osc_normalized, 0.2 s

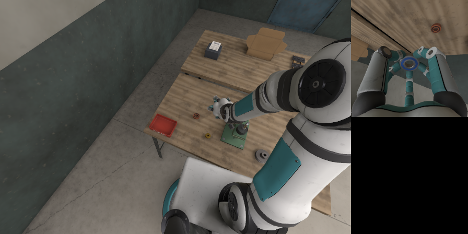R 521 136 237, 64 19 -74, 5 96 29, 40, tips 0 -28 146, 26 -9 146, 16 23 146, -16 23 147, -27 -8 146. Camera 4 209 924, 47 16 -87, 33 -94 0

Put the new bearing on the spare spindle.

[-0.058, -0.176, 0.073, -0.136, 0.169, 0.042, 0.68, 0.000, 0.000, 0.000, 0.000, 0.000, 0.000, 0.000, 0.000, 0.000, 0.000, 0.000, 0.000, 0.000, 0.000, 0.000]
